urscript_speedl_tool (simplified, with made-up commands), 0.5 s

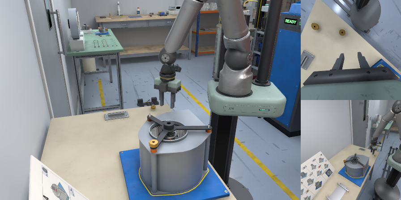R 66 484 994, 0 100 0, 85 0 -52, 42. Base. Camera 586, -1 42 91, 100 2 0

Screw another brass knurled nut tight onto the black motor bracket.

speedl(in_tool([0.128, -0.049, 0.105, 0.00, 0.00, -0.61]), a=5)
rq_move(157)
set_base([0.000, 0.000, 0.000])
